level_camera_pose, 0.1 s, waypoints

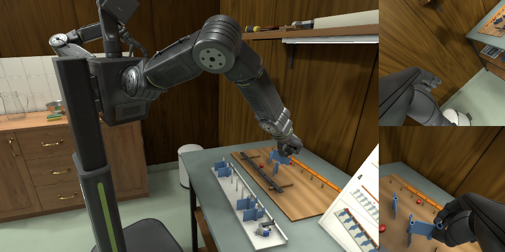R 322 385 681, -4 97 24, 95 -3 31, 6, tips 13 31 104, 20 50 105, 5 49 106, -8 35 52, -18 33 48. L -297 79 1291, 0 100 -1, -99 0 -17, 81, tips 13 10 103, 18 -89 104, 3 -90 105, -11 -90 102, -24 -88 86. Camera 1310, -1 36 93, 100 4 0
R580596420496597524595497531006t500500500i500500500m500500500r500500500l500500500 L426520573500600499401500483081t500500500i500500500m500500500r500500500l500500500

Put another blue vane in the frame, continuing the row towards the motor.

R563596419488597521574495567000t500504499i499499500m500499499r500499501l500500501
